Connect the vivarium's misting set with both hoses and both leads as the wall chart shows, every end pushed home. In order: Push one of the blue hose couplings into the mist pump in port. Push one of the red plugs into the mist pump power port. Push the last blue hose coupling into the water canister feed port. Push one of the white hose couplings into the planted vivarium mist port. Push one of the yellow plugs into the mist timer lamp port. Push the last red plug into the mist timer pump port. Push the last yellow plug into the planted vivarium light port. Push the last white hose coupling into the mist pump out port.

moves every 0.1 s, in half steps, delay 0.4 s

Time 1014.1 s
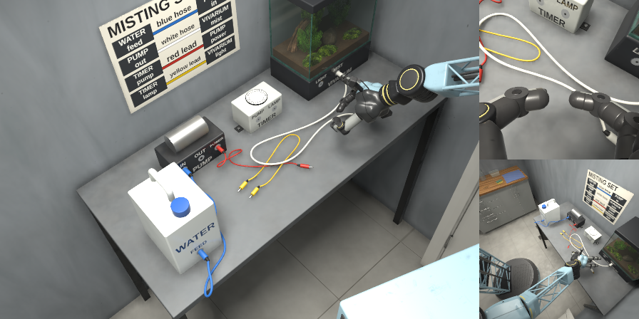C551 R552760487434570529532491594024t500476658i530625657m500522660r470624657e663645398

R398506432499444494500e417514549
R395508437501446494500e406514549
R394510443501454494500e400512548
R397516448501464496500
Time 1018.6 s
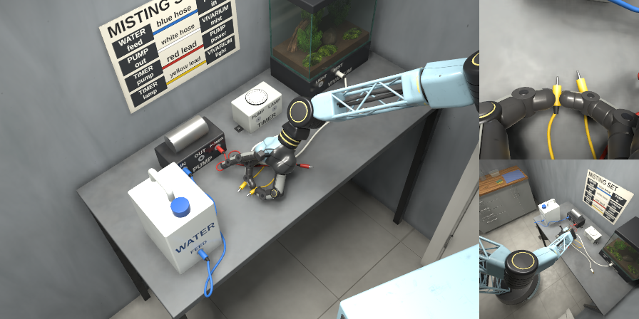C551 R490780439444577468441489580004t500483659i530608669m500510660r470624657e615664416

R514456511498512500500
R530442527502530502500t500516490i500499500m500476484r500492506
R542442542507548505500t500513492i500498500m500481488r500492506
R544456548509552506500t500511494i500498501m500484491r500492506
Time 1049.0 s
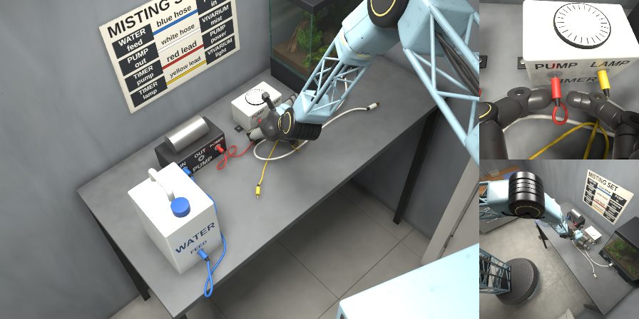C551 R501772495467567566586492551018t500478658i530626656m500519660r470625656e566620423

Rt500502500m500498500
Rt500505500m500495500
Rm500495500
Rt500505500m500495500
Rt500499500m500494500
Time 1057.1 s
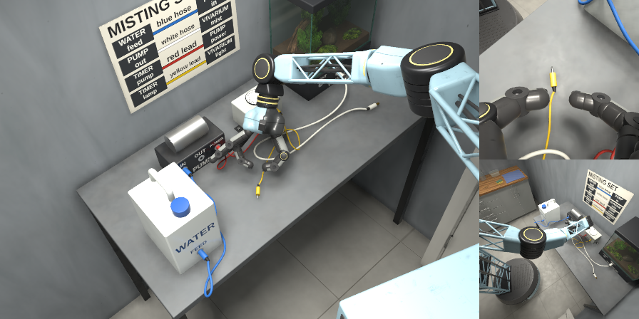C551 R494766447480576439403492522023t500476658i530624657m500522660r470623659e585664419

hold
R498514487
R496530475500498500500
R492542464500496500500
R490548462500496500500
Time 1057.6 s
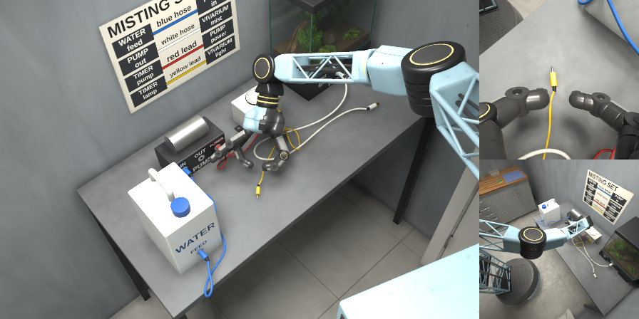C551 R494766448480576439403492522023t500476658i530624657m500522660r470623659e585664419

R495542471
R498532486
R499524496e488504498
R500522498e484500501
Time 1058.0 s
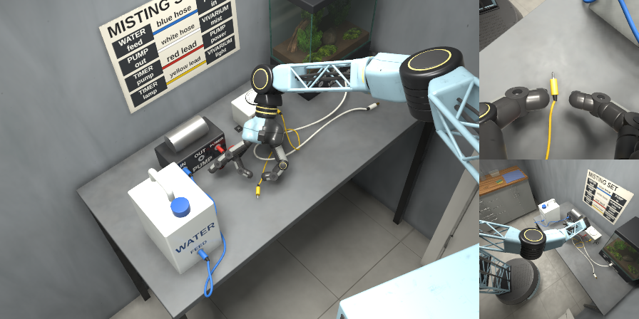C551 R493772442481576438402492520023t500476658i530624657m500522660r470623659e585667418

R500512500r500502498
Rr500502498
hold
hold
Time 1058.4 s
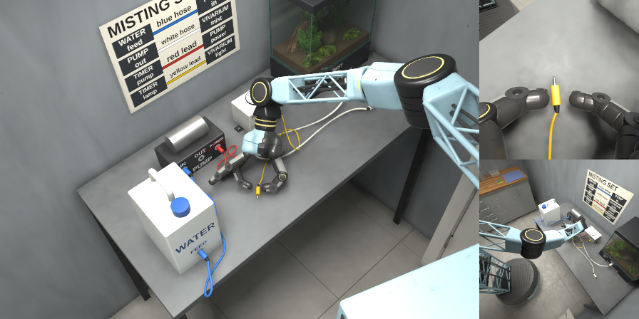C551 R492779439482576438402492519023t500476658i530624657m500522660r470623658e583670417

Rt500503500m500496500
Rt500505500m500495500r500501499
Rm500495500
Rt500504500m500495500
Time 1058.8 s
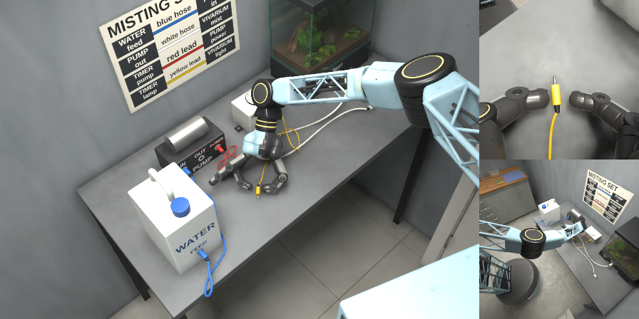C551 R492780439481577439402491519023t500476658i530624657m500522660r470623658e583670417

Rt500503500m500495500
Rt500503500m500495500
Rt500503500m500495500
Rt500504500m500495500
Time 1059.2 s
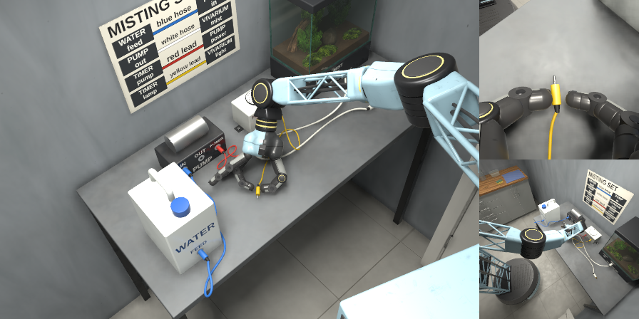C551 R492780439480577439402490519013t500480658i530624657m500517660r470623658e583670417

Rt500504500m500495500
Rt500501499i500500501m500496498
Rt500506495i500496504m500488492r500498502
Rt500512492i500493506m500480486r500494505
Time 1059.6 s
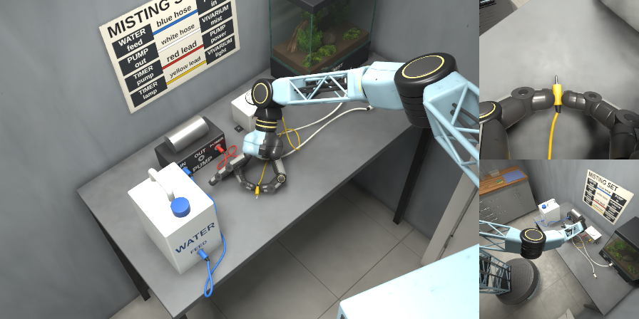C551 R492780439480577439402490519005t500483658i530624657m500512660r470623658e583670417

Rt500514491i500493506m500478485r500491508
Rt500515491i500492506m500477485
Ri500492506
Ri500492506r500489509
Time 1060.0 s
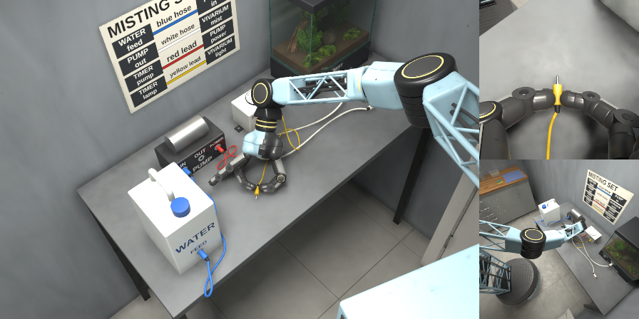C551 R492780439480577439402490519005t500483658i530623658m500511660r470623659e583670417

Ri500492505r500488509
Ri500512490m500477484r500505495
Ri500512490r500506494
Ri500513490r500504497
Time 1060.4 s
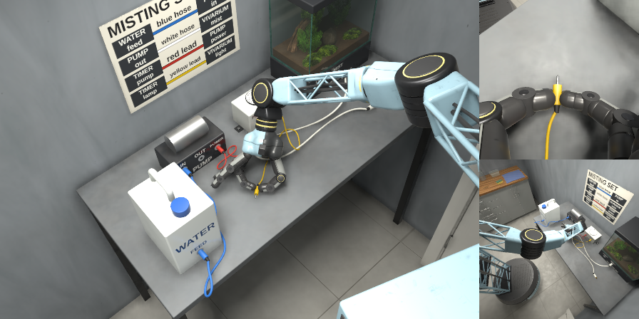C551 R492780439480577439402489519004t500483658i530612667m500511660r470621661e584670417

Ri500507494r500495504
Rr500495504
Ri500503497
hold
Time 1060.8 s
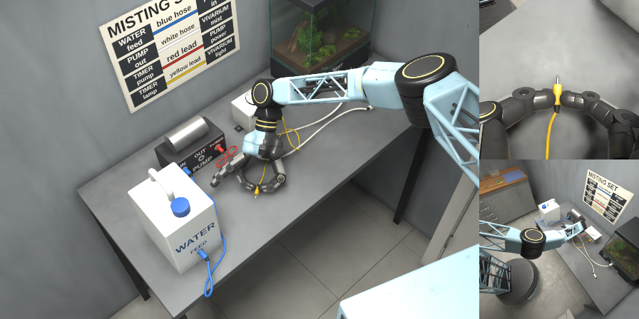C551 R492780439480577439402490519004t500483658i530620660m500511660r470624657e584670417

hold
hold
hold
R513482498
R526460500498504498500
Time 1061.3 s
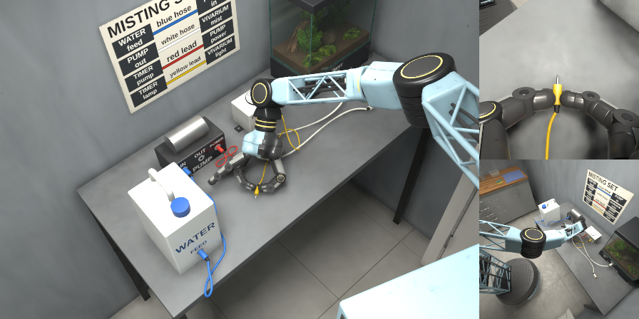C551 R492780439481577439402491519004t500483658i530626655m500511660r470624657e583670417

R549446512498524500500i500500501r500495504e584438517
R567446524498544500500r500495504e613416515
R581454536500556500500r500495504e631426504
R582464543500560502500r500496504e638452487
R581470546498560502500e632468474
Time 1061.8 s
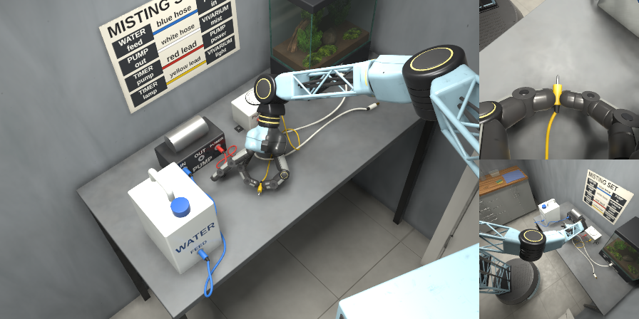C551 R496775439479577439403492522004t500483659i530626655m500511660r470620660e587666418

R579474550498558502500r500500501e619474470
R576482554500558502500e607476466
R574486555500558502500e598478464
R573488559502558502500e585476466
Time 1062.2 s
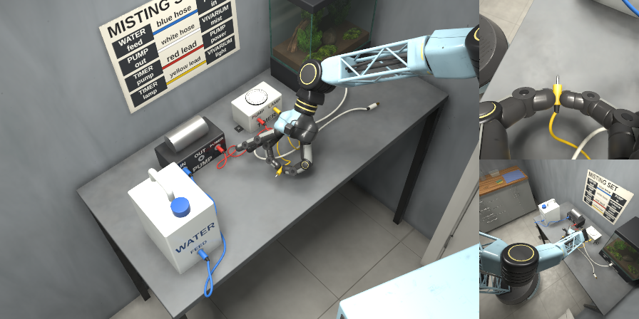C551 R511766448457577453420492559004t500483659i530626656m500511660r470616664e614651419

R571494559502558500500e575476466
R566494562500558500500
R564496564500558500500
R561500567502558500500
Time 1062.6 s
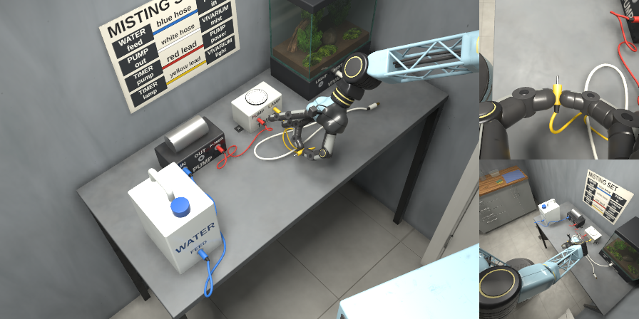C551 R529762462439576478457492590004t500483659i530626656m500511660r470615665e641644411

R559502569502558500500
R555506570502558500500
R550508574502558500500
R544512577502558498500
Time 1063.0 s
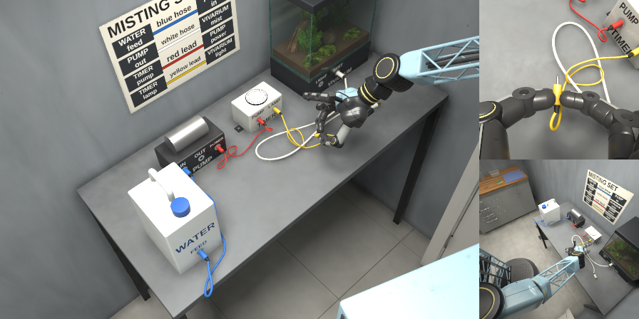C551 R541761475436576502494492600004t500483659i530626656m500511660r470615666e650639407

R541514580502558498500
R532516587502558498500
R525520592502558498500
R509522601503548496500
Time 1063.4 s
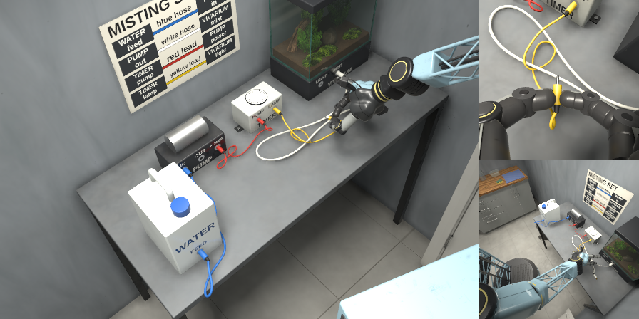C551 R553763491442576529537493593004t500483659i530626656m500511660r470615666e651632407

R493524600503536496500
R478518583503520496500
R470510558
R478504531
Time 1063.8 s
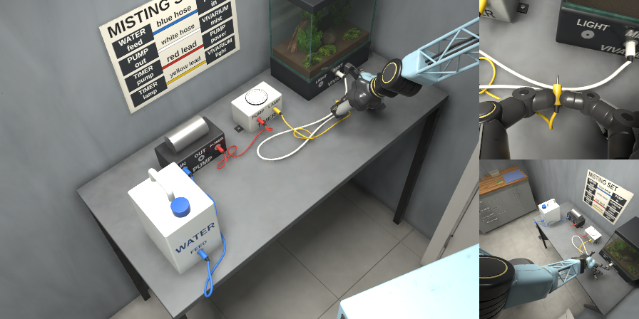C551 R560767511459576550572493569004t500483659i530626656m500511660r470614666e636625415

R488502508500500498500
hold
hold
hold
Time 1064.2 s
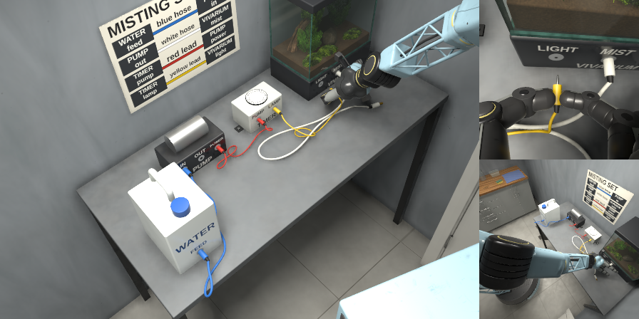C551 R556770527466576555580492560004t500483659i530626656m500511660r470614666e617630421

hold
hold
R498500500
hold
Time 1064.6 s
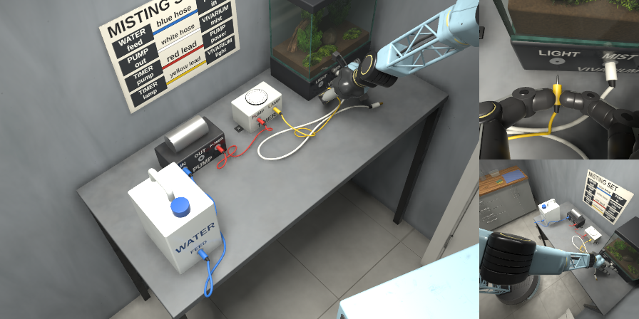C551 R556771527467576555580491560004t500483659i530626656m500511660r470614666e615630422

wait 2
R492500511
R486502522
R484502522
R489498514
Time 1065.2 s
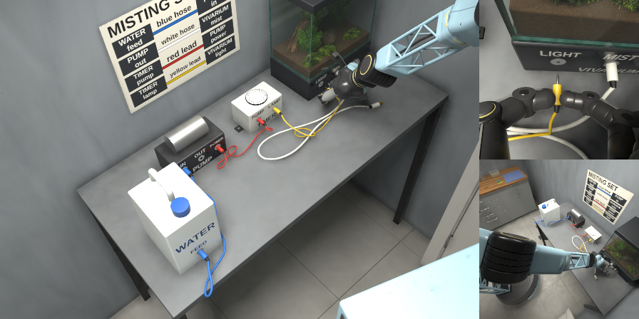C551 R556771527467576555580491560004t500483659i530626656m500511660r470614666e614630422

R492496509498500498500
R495498507496500497500
R492498509496500497500
R494496509496502497500
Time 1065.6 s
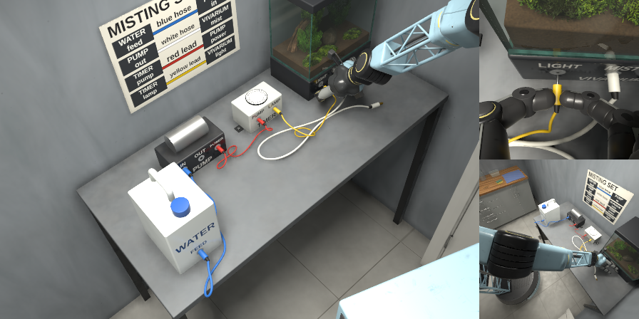C551 R553771531467576555580491560004t500483659i530626656m500511660r470614666e611632422

hold
R497498504500500498500
hold
hold
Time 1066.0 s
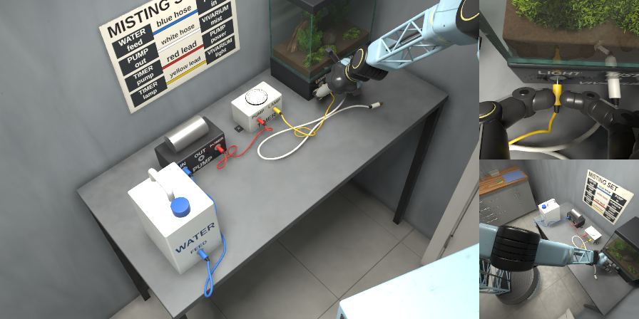C551 R552771532468579553580492560004t500483659i530626656m500511660r470614666e606631423

hold
hold
hold
Rt500510494m500484490r500506495
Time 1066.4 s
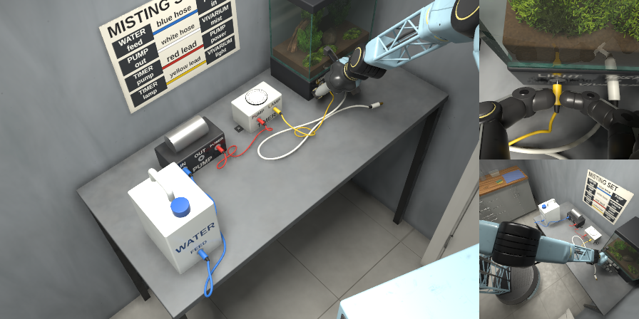C551 R551771533469579553579491560004t500483659i530626656m500511660r470614666e605631423

R502500500t500502499m500496498r500502499
Rt500499500m500501500r500499500
R500500500502500500500
R502502498508504501500t500498500r500499501
R505506495516508501500m500502500
R508508491525510498500t500495500m500504500
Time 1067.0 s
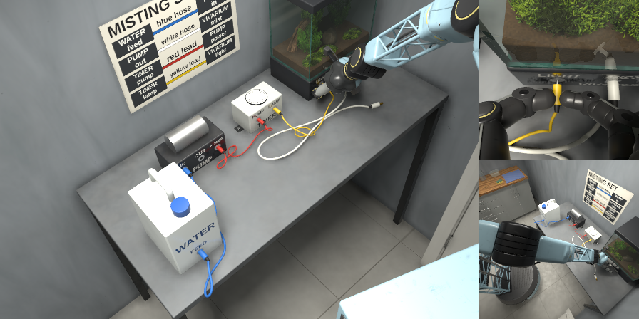C551 R551771533469579553579491560004t500483659i530626656m500510661r470616664e605631423

R508508491527510499500t500493500m500508500r500503497e500508500
R508508491525510498500i500499501m500506500r500506495e496514501
R505506495523508498500t500498500e498518500
R503504496t500502500r500509492
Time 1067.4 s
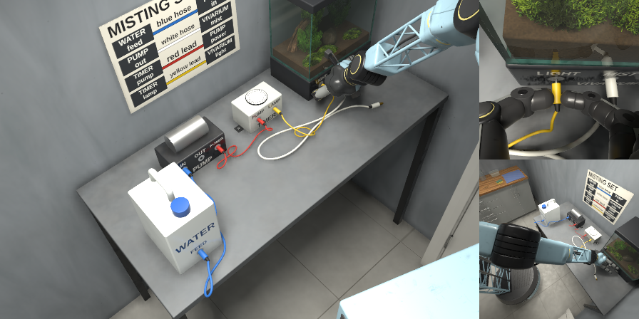C551 R552771532471574561582486556007t500481659i530626656m500512660r470615665e606631423

Rr500508493
Rr500505496
Rr500505496
Rt500502500m500498500r500504497
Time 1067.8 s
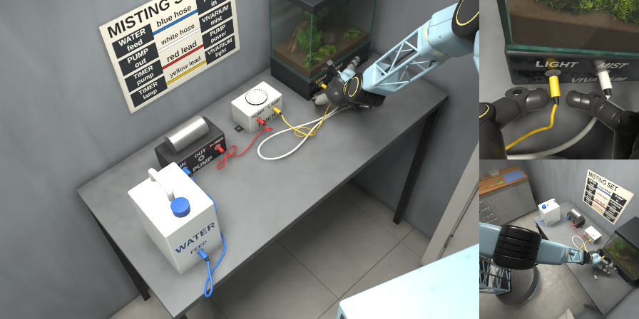C551 R554772531476563574585476548019t500476658i530625656m500518660r470618663e606634423

Rt500505499m500494499
hold
Rt500505500m500495500
Rt500499500m500495500
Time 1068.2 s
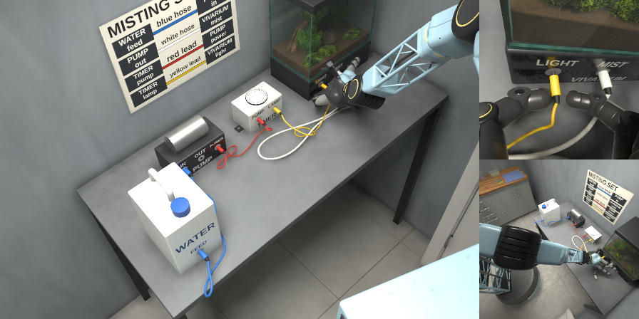C551 R554773531476563574585476547017t500478658i530625657m500519660r470623659e606634423

hold
Rt500504497i500498502m500493496r500497502
Rt500511494i500495505m500486491r500493506
R500500500t500517491i500491508m500479485r500493506
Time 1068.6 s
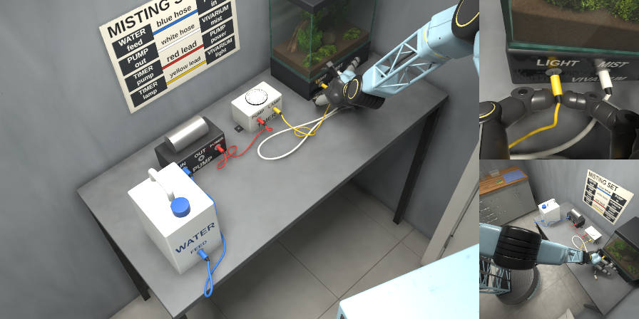C551 R554773531476563574585476547007t500482658i530625657m500513660r470624657e606634423

Ri500491507m500479486r500492506
Ri500492506r500492506
Ri500492506r500492506
Rt500516490i500492505m500478486r500492505
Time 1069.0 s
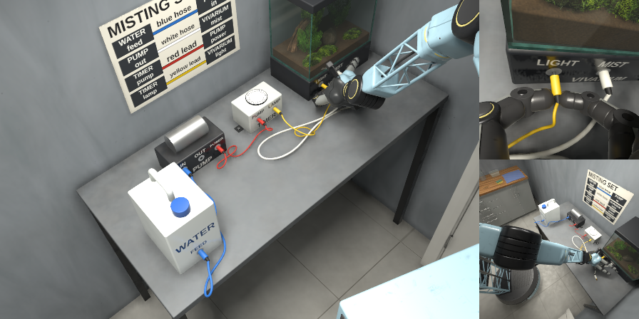C551 R554773531476563574585476548005t500482658i530622660m500510659r470620660e606634423

Ri500492505r500492505
Ri500494504r500492505
Rt500517490i500493504r500492505
Rr500492504
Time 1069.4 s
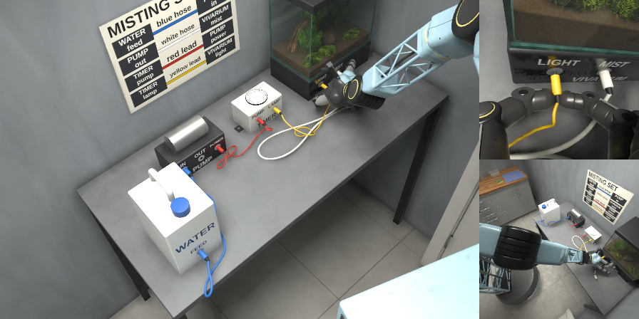C551 R554773531476563574585476548004t500483658i530612667m500510659r470611667e606634423

Ri500497501r500494503
Ri500497501r500496502
Ri500497501r500496502
R497500506i500496502r500497501
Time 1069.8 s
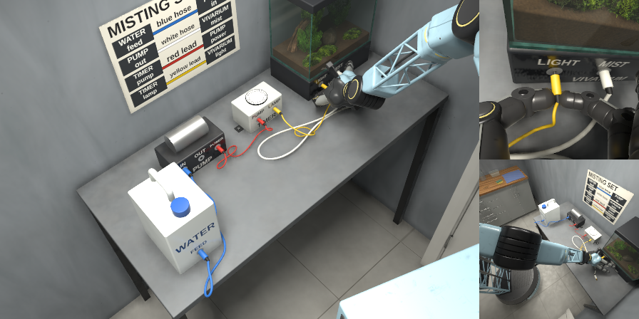C551 R554773531476563574585476548004t500483659i530602673m500510660r470601674e606634423

R494502509i500495502m500477485
R492500513
R489500516
R487500518
R484498522
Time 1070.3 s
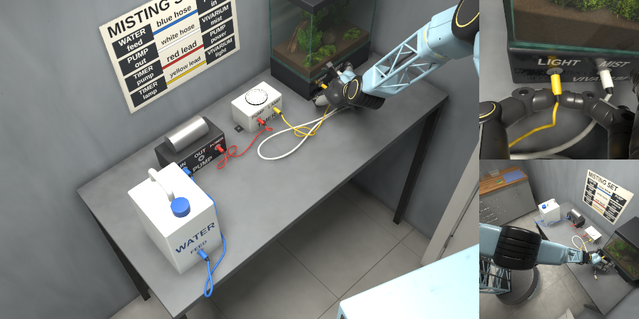C551 R553773531476563574585476548004t500483659i530598675m500510660r470595676e606634423

R479498525
R477496527
R480496523
hold
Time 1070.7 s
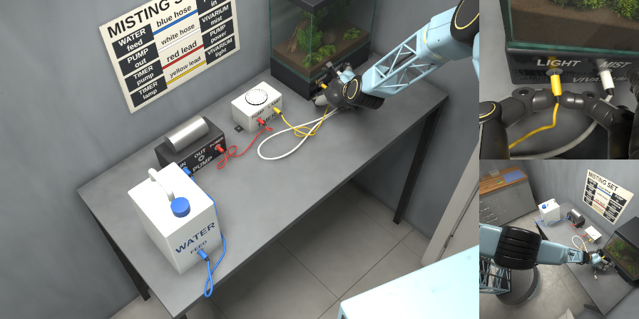C551 R553773532476563574585476548004t500483658i530594676m500510659r470594676e605636423

R490496510
R497494504
R505494497
R507494493
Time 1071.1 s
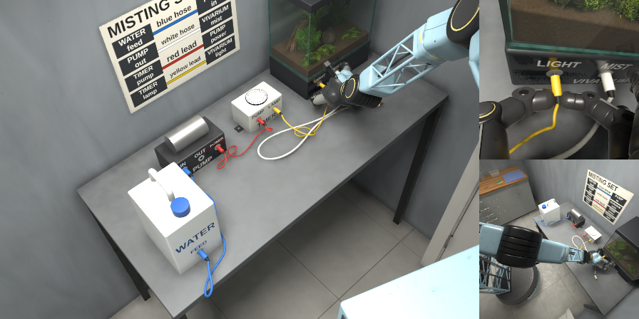C551 R552773533476563574585476548004t500483658i530594676m500510658r470595676e604636423

R505496493
R507498495
hold
R506498499502502500500
